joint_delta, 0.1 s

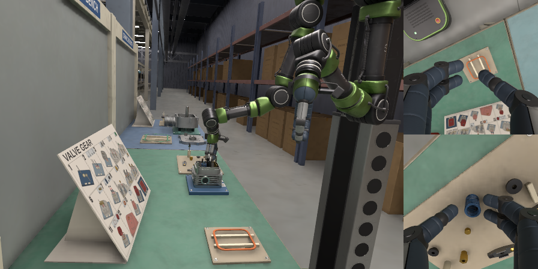R joints 5 7 68 -36 -94 -62, 449 -320 45, 0 0 -100, 49 87 0, 34, tips 0 -26 146, 12 25 147, -12 25 147. L joints 22 -13 136 -23 -90 -149, 359 381 320, 0 0 -100, 50 87 0, 20, tips 0 19 145, 12 -18 146, -12 -18 147. Torso joints 838. Base. Camera 697 1004 437, -14 -97 -19, -99 13 6

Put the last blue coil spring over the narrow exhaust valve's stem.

R500500500500501501498t500503500i500498500m500497500 L500500500500500500499t500500500i500500500m500500500 B500500500
